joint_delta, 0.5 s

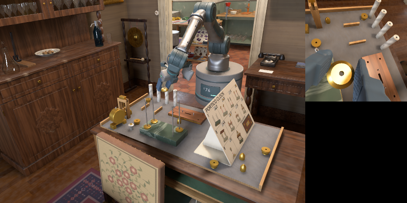R joints -4 46 76 -28 84 -46, 608 -77 275, -34 -50 -80, -86 51 4, 40. Torso joints 299. Base. Camera 1615 580 796, -71 -54 -45, -58 81 -6

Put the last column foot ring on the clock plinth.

R390440615325298281490 B500500500
